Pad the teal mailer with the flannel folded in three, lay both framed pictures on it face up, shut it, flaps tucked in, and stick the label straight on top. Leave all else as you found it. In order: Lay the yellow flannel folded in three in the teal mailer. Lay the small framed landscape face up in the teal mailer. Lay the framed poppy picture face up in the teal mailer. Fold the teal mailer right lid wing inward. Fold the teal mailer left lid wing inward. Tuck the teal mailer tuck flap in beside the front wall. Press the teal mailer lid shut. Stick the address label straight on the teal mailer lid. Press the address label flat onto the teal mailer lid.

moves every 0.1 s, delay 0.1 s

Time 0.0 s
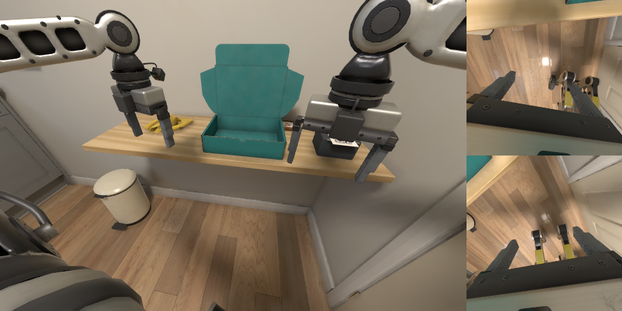C536 R544550309500600500589500453110e595507259 L449552340500600500589500454110e394507294 E528536

hold
R500499500 L500499500
R500495500e500495500 L500495500e500495500
R500489500e500489500 L500489500e500489500
R500484500e500483500 L500484500e500484500
R500480500e500481500 L500480500e500481500
R500476500e499479500 L500476500e501478500
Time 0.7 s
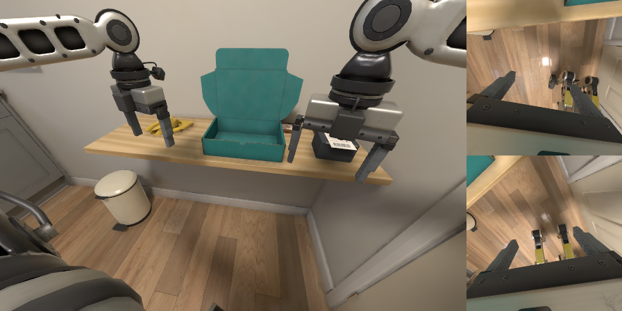C536 R544550309500600500589500454110e595507259 L449551340500600500589500454110e394507294 E528536

R500476500e499478500 L500475500e501477499
R500478500e500479500 L500478500e500479500
R500479500e500479500 L500479500e500479500
R500480500e500480500 L500481500e500480500
R500480500e500480500 L500481500e500480500
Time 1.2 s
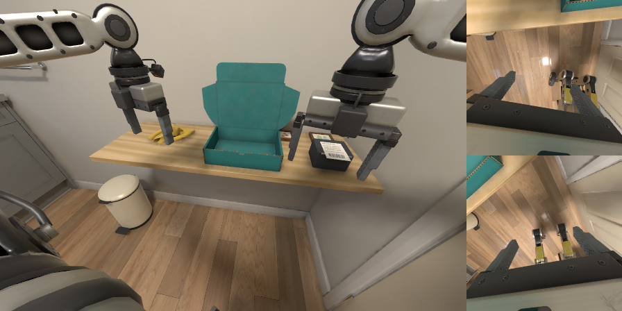C536 R544549309500600500589500454110e595507259 L449550340500600500589500454110e394506294 E528536

R500480500e500480500 L500480500e500479500
R500480500e500480500 L500480500e500479500
R500480500e500480500 L500480500e500480500
R500481500e500480500 L500481500e500481500
R500482500e500481500 L500481500e500481500
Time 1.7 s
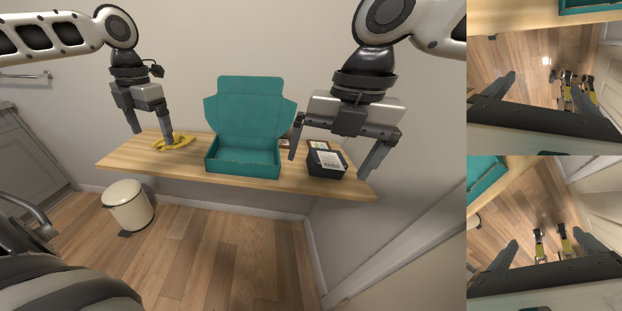C536 R544549309500600500589500454110e595507259 L448550340500600500589500454110e394506294 E528536

R500481500e500481500 L500481500e500481500
R500481500e500481500 L500481500e500481500
R500481500e500481500 L500481500e500481500
R500481500e500481500 L500481500e500481500
R500481500e500481500 L500482500e500481500
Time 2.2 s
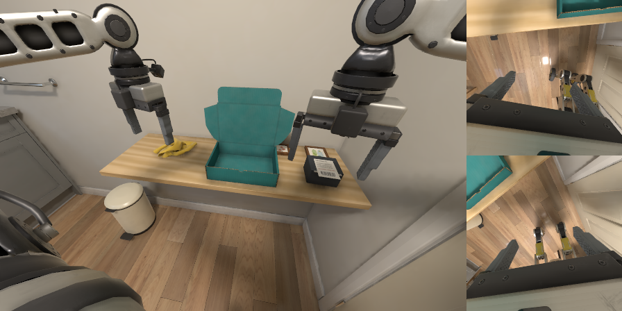C536 R544549309500600500589500453110e595507259 L448550340500600500589500454110e394506294 E528536

R500481500e500481500 L500482500e500481500
R500481500e500481500 L500481500e500481500
R500481500e500481500 L500480500e500481500
R500482500e500481500 L500481500e500482500
R500485500e501483500 L500485500e499484501
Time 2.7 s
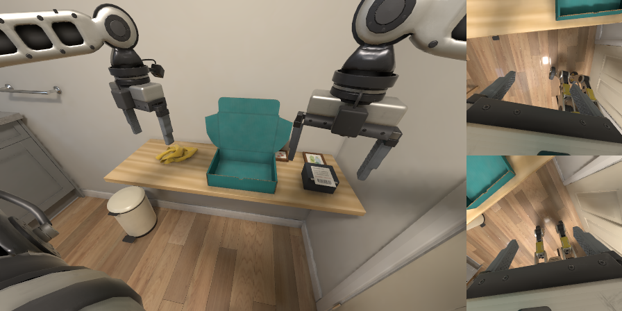C536 R544548309500600500589500454110e595507259 L448550340500600500589500454110e394506294 E528536

R500490500e501487501 L500491500e499487501
Re501494501 L500496500
hold
hold
hold
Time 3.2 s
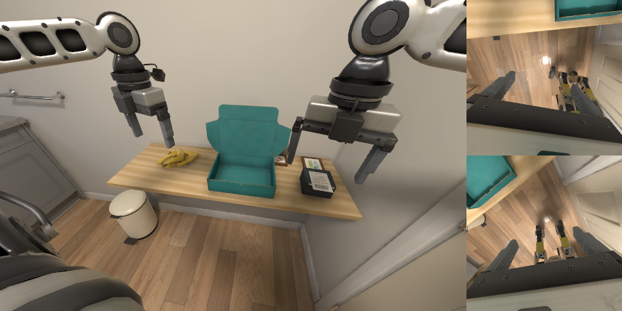C536 R544551309500600500589500453110e595508259 L448552340500600500589500454110e394507294 E528536

hold
E499500
E486505
E458514
E427524
E408530
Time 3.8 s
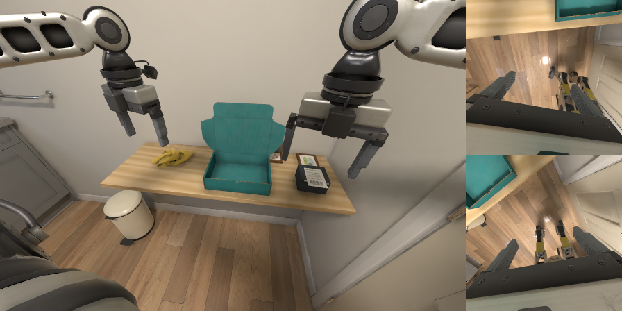C537 R539550311500600500591500459110e594507265 L442551337500600500591500459110e390507288 E524537

E410530
E433522
hold
hold
hold
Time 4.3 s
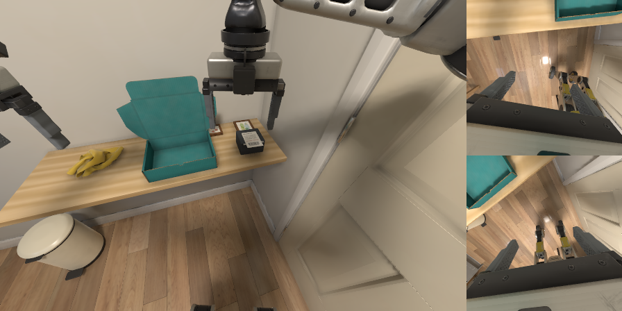C545 R504547321500600500600500498110e572505300 L404549306500600500600500499110e376504240 E501545

hold
hold
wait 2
B500500502
B500500508
B500500517
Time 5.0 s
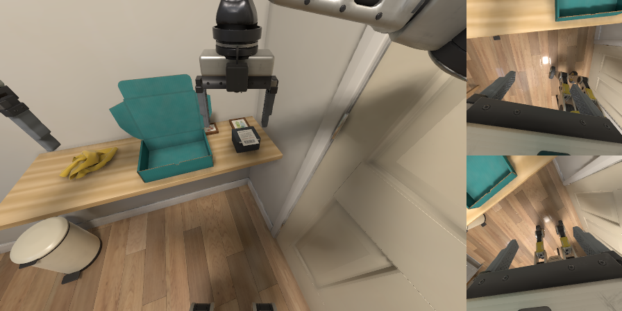C545 R502547321500600500600500500110e570505301 L403549304500600500600500500110e376504238 E500545

B500500525
R499500500 B500500533
B500500541
L499500499 B501500548
B501500554
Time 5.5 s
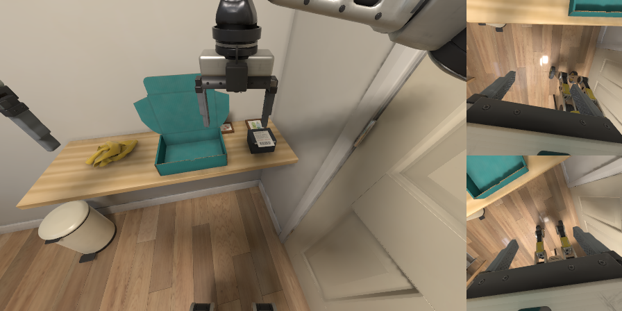C545 R502547321500600500600500500110e572505300 L403549304500600500600500500110e376504240 E500545

R499500500 B500500560
B500500565
B500500570
B501500574
B501500578
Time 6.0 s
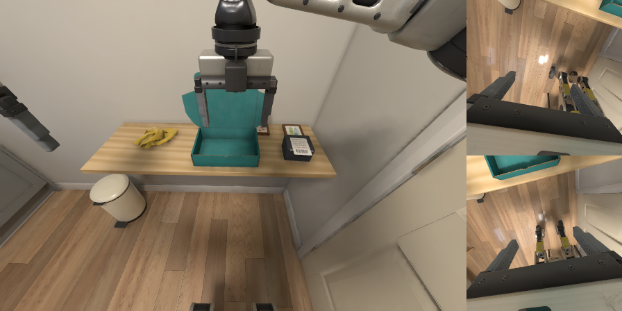C545 R502547321500600500600500500110e572505300 L403549304500600500600500500110e376504241 E500545

B501500580
L500500499 B500500581
B500500582
B500500581
B501500580
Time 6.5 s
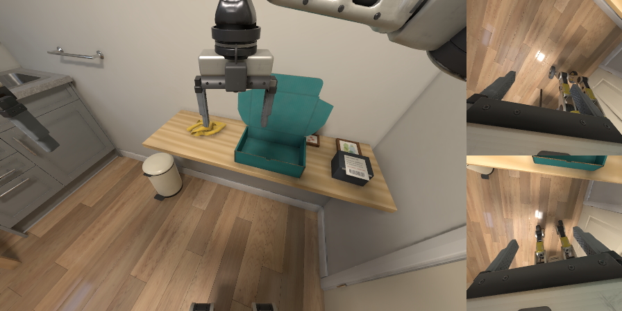C545 R502547321500600500600500500110e573505299 L403549304500600500600500500110e376505242 E500545

B501500578
B500500576
B500500572
B501500567
B501500562
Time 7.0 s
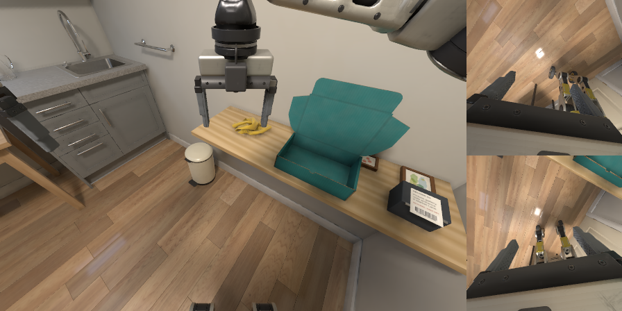C545 R502547321500600500600500500110e572505300 L403549304500600500600500500110e376505241 E500545

L500500501 B500500557
B500500550
B500500543
L501500501 B500500536
R501500500 B500500528
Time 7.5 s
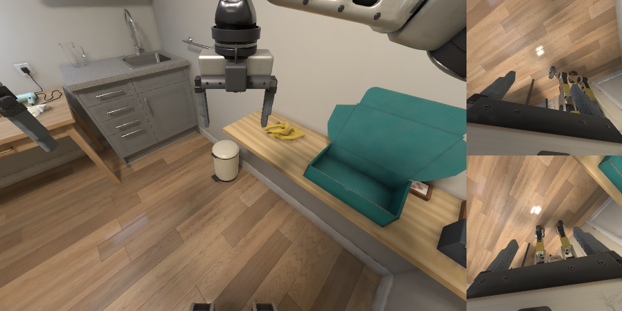C545 R502547321500600500600500500110e571504301 L403549304500600500600500500110e376505239 E500545

B500500520
B500500512
R501500500 L501500501 B501500503
B505500493
R501500501 B512500483
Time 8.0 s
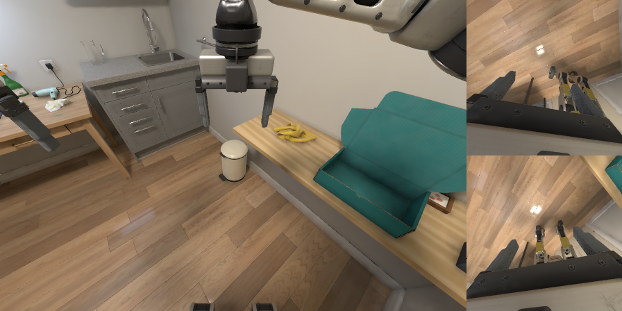C545 R502547321500600500600500500110e570505302 L403549304500600500600500500110e376504238 E500545

B519500473
B525499463
L501500501 B531499453
B537498445
R501501501 L501500502 B542498438
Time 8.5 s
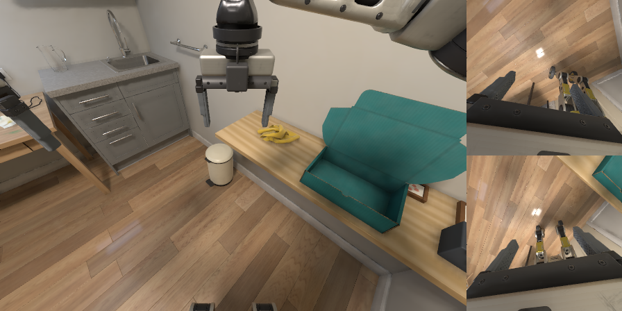C545 R502547321500600500600500500110e569505301 L403549304500600500600500500110e376504234 E500545

B546497432
B549497427
R501500500 B551496424
B553496422
B553496421
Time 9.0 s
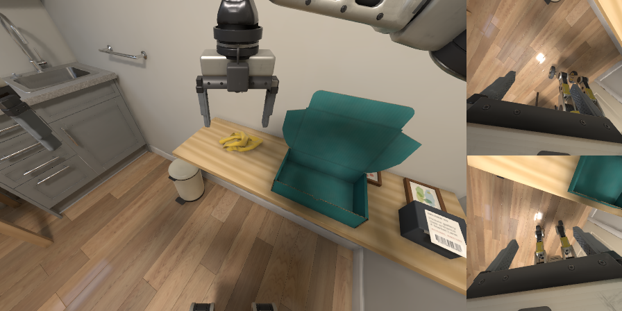C545 R502547321500600500600500500110e568505301 L403549305500600500600500500110e376503232 E500545

B552496422
B550496425
B548497429
B545497433
B541498439
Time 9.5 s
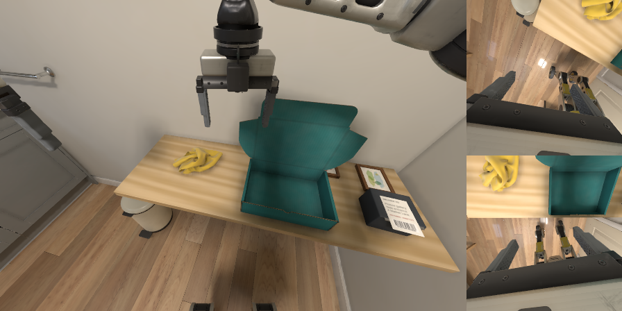C545 R502547321500600500600500500110e569505301 L403549304500600500600500500110e376503233 E500545

B535498447
R500499499 B529499456
B523499465
L499500498 B517500475
B510500485
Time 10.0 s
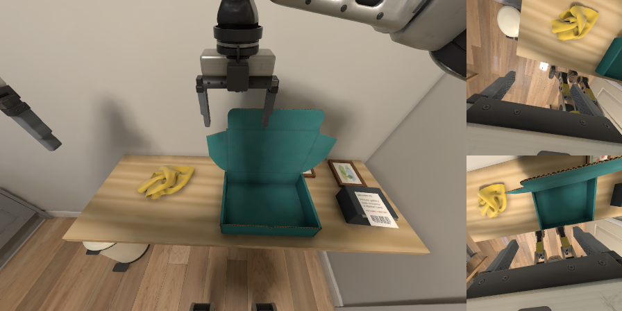C545 R502547321500600500600500500110e570505301 L403549304500600500600500500110e376503236 E500545

R498500499 L499500498
hold
hold
hold
hold
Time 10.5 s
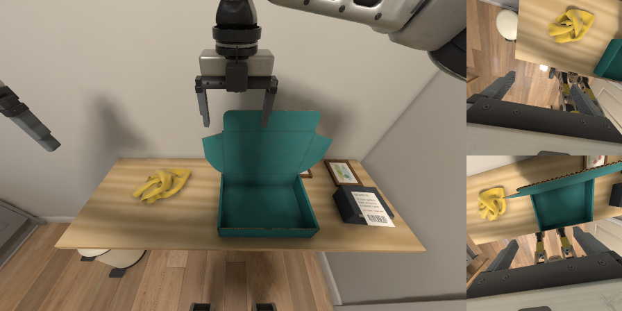C545 R502547321500600500600500500110e570505302 L403549304500600500600500500110e376504238 E500545

hold
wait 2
L499501500
L497502500500502499500
L495504501501504498500e498505497
L494506501501505498500e498504496
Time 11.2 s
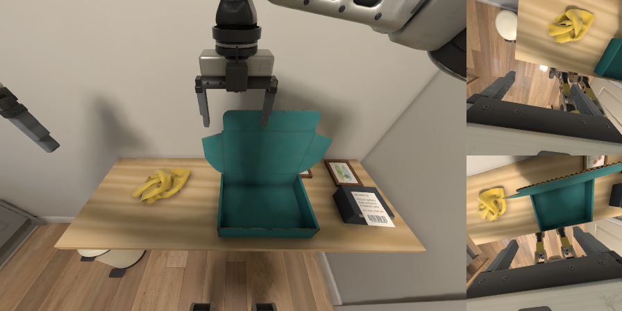C545 R502547321500600500600500500110e570505302 L402549304501600500600499498110e375505238 E500545

L492508501501507497500e497508496
L490510502501509496500e496511495
L489513503502511495500e496512495
L489516503503513495500e496514495
L489519503503516495500e496516496
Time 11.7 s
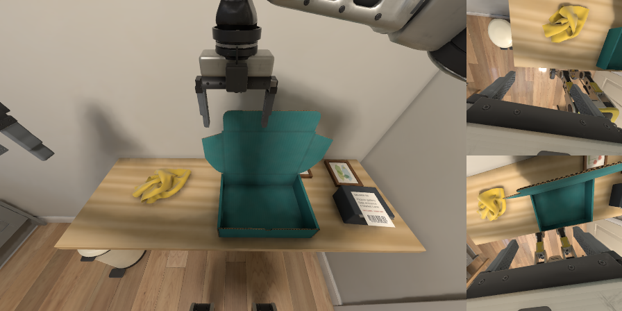C545 R502547321500600500600500500110e570505302 L397555305509600502598492481110e374510235 E500545

L490521504504518495500e496518498
L491524506504519494500
L494527507505521494500
L496530508506524495500e497523503
L499531509507526496500e497525506
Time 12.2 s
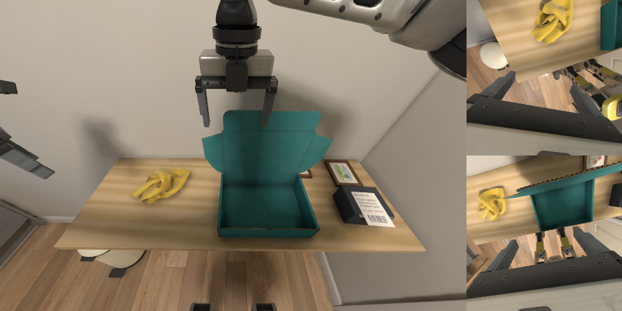C545 R502547321500600500600500500110e570505302 L392568308521598505583485446110e371520234 E500545

L503533511507528496500e499524509
L506534512508529496500e500522512
Re500501500 L509534513508531497500e501521514
L512533515509533498500e502519517
L516533518511537499500e504519523
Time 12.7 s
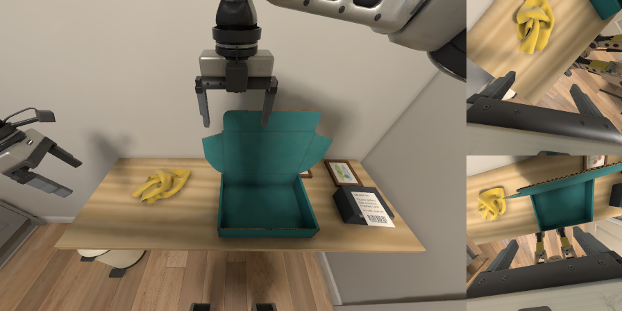C545 R502547321500600500600500500110e570505302 L395586315531595504543490410110e371533239 E500545

L518532517510537500500e505516523
L516528515510536502500e505510521
L516525516510536503500e506507522
L515523516509536503500e507504523
L513520516509536504500e508502524
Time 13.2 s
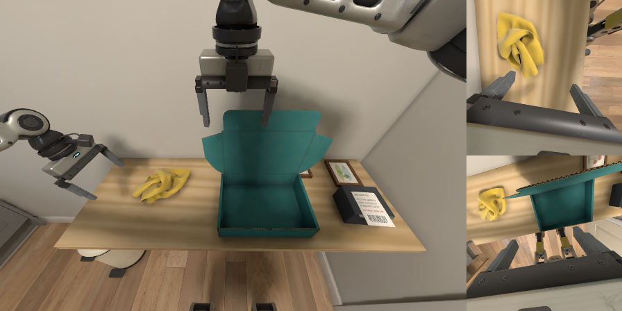C545 R502547321500600500600500500110e570505302 L404602324531595500474508404110e374541252 E500545

L510517516509535505500e508499522
L508514515508533506500e508496521
L506511514507531507500e508493520
L503508514506530507500e508493518
L500506513505528507500e508492517
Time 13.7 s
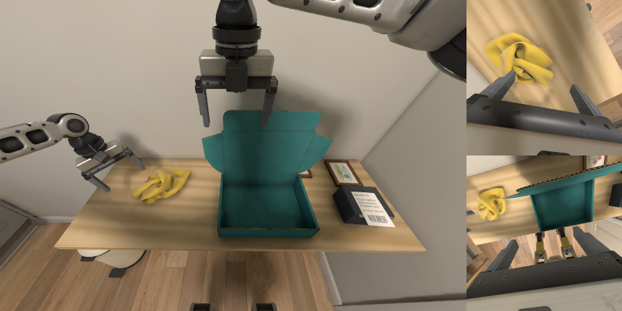C545 R502547321500600500600500500110e570505302 L409610332519598498421514440110e378540265 E500545

L498504512504525507500e508492516
L497502511504522507500e506492511
L496501510503518506500e506492511
L496500508502515505500e505492509
L496499507502512504500e504494507
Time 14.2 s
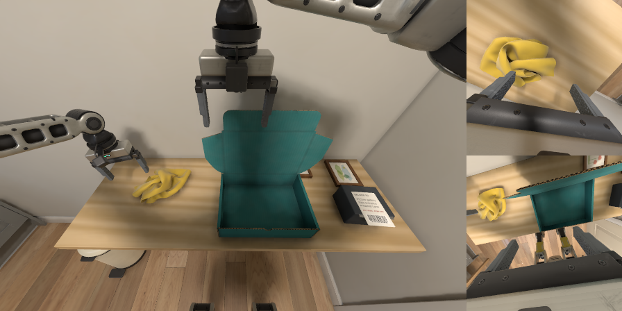C545 R502547321500600500600500500110e570505302 L407611338506600499402506479110e383535273 E500545

L496499505502509504500e502496503
L498499503501506502500e502497504
hold
hold
hold
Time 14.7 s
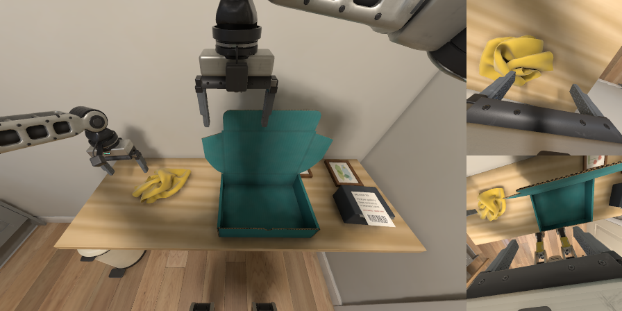C545 R502547321500600500600500500110e570505302 L406611340502600500400502492110e384533275 E500545

hold
L500510500500502501460
L499520500500505501460
L499528499500507500460
L499533499500509500460
L499534499500509500465
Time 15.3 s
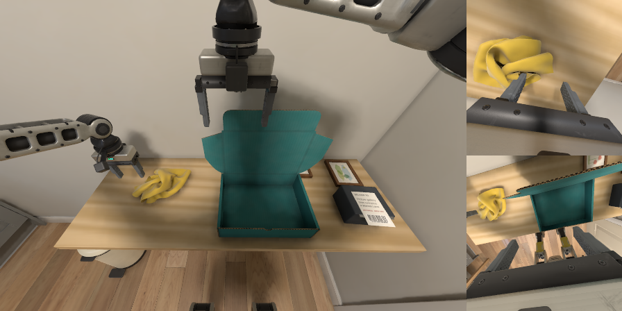C545 R502547321500600500600500500110e570505302 L406618340501600500400501498070e385536276 E500545

L499532500500507500500
L499526500500504500500
L499519500
L500513500
L500509500
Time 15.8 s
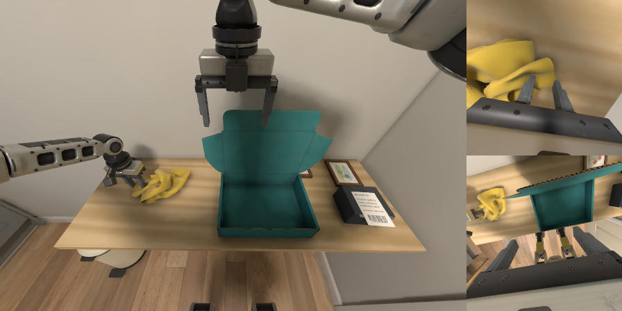C545 R502547321500600500600500500110e570505302 L405634340501600499400501509035e389543280 E500545

L500505500
hold
hold
hold
L500504499500501499500
L500504499500501497500
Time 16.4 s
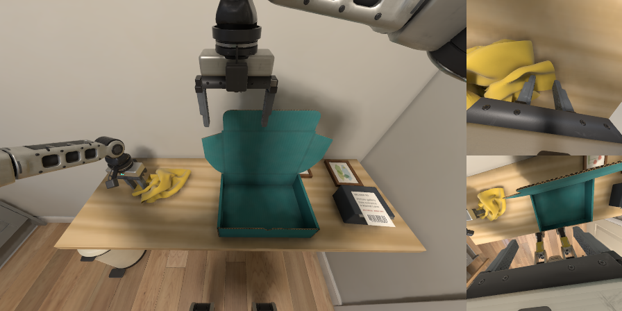C545 R502547321500600500600500500110e570505302 L405636340502600500400502509035e389544280 E500545

L500503500500500498500
hold
hold
L500503499500500500490
L500503499500500500490
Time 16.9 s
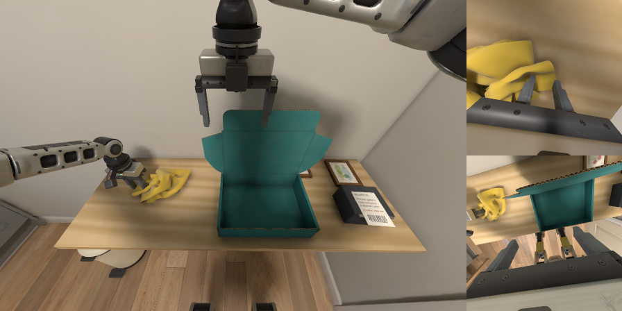C545 R502547321500600500600500500110e570505302 L405636340504600500400504509033e389545280 E500545

L499503500500500500490
L499503500500500500490
L499503499500500500492
hold
hold
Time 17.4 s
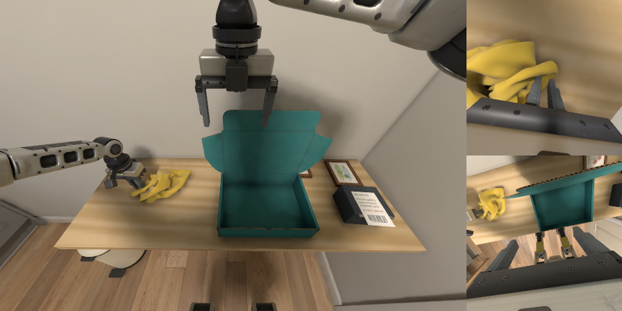C545 R502547321500600500600500500110e570505302 L406636340504600500401504509005e389545280 E500545

L499504499500500500497
hold
L499504499499500500507
hold
hold
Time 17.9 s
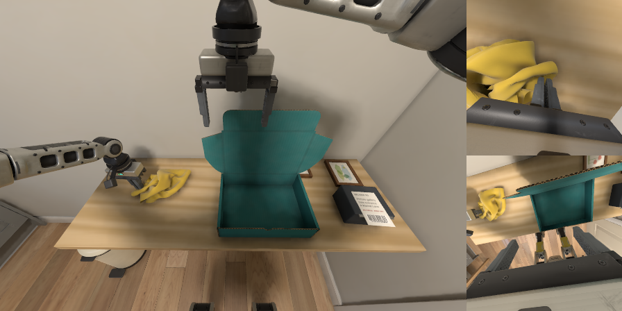C545 R502547321500600500600500500110e570505302 L405636340505600500401505509004e389545280 E500545

hold
hold
L500503499
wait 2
L500503499500500501495
hold
L500503499500500500500
hold
L500502499
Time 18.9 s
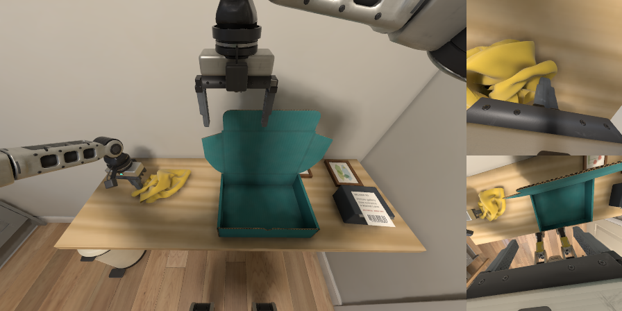C545 R502547321500600500600500500110e570505302 L406636340504600500400504509000e389545280 E500545

L500501499e500496500
L500500499
L500500499
hold
hold
L500478500500500500535
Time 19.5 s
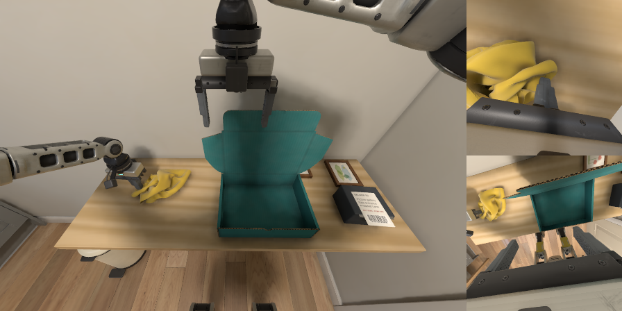C545 R502547321500600500600500500110e570505302 L406636340504600500401504509000e389544280 E500545

L500459500
L500468501
L500489500
hold
hold
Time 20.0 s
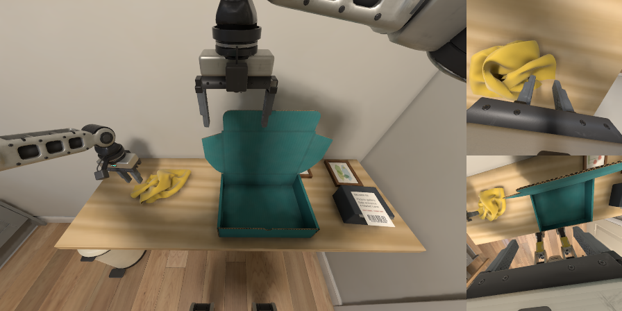C545 R502547321500600500600500500110e570505302 L406624340504600500401504509035e386539277 E500545

hold
hold
hold
L500507501500501501500
L500514502500502501500
L500519503500502501500
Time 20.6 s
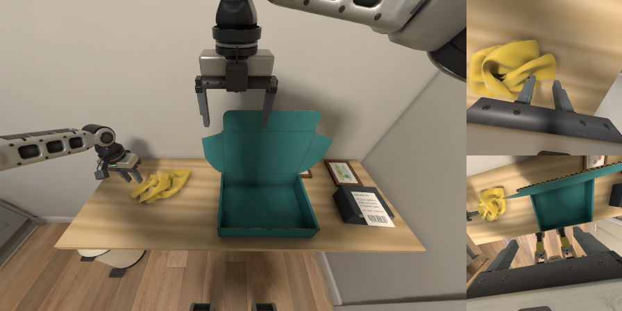C545 R502547321500600500600500500110e570505302 L406625340503600500401503510035e386539277 E500545

L500521503500502502500
L500518502
L500514501
L500511500e503502502
L500508500
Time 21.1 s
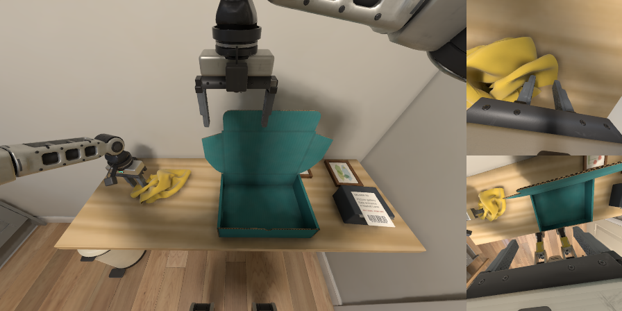C545 R502547321500600500600500500110e570505302 L406635341501600499401501512035e390544281 E500545

L499504500
hold
hold
L499504499500500500490
L499504500500500500490
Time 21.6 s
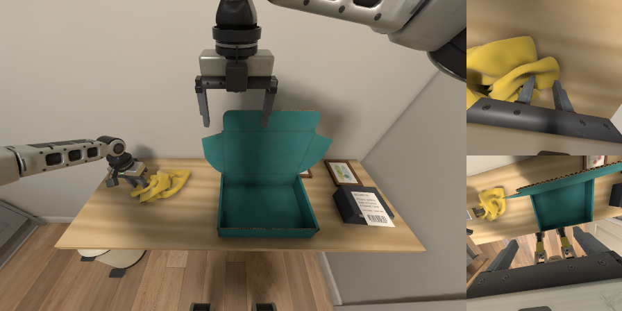C545 R502547321500600500600500500110e570505302 L406636341502600499401502512035e390544281 E500545

L499504499500500501490
L499504499500500501490
L498504499500500501492
hold
L499505498500500500497
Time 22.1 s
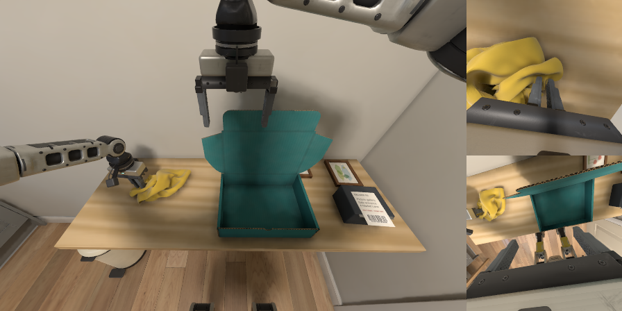C545 R502547321500600500600500500110e570505302 L406636342502600500401502513006e390544281 E500545

hold
L499505498500500500504
hold
L499504498
hold
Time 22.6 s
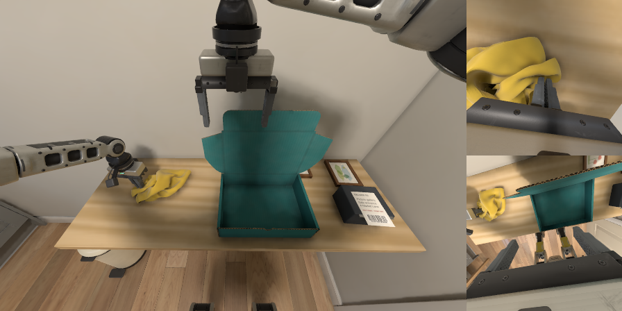C545 R502547321500600500600500500110e570505302 L406636342502600500401502513003e390544281 E500545

hold
hold
hold
L499504498499500501495
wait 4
L500501498
hold
L499501499
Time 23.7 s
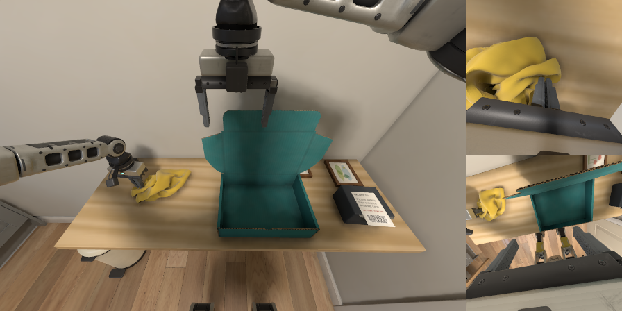C545 R502547321500600500600500500110e570505302 L406636341501600500401501513002e390544281 E500545

hold
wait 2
L503485498
L507468495500499500500
L512453494500495500500
L514445492500490500500e488474488
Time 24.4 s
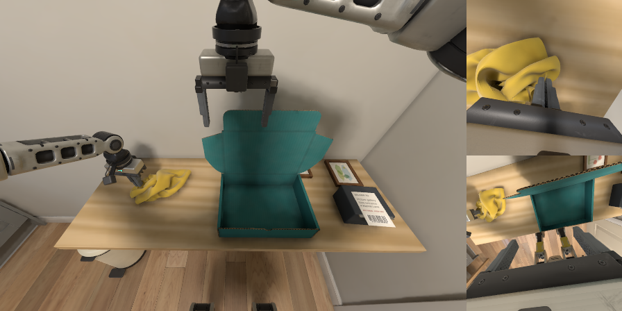C545 R502547321500600500600500500110e570505301 L407629340501600500401501512002e388541279 E500545

L516442490500482500500
L519442489501475499500
L522444487502468499500
L525445486503463499500
L528447484504460498500e496482491
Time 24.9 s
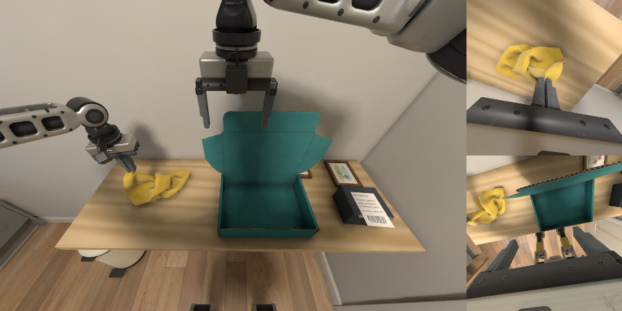C545 R502548321500600500600500500110e570505302 L417599334501600503403502474002e381530271 E500545

L529448484505459497500e497482492
L530448483505458496500e500483496
L530448483505458495500e502482499
L530449483506459494500
L529450484505459493500
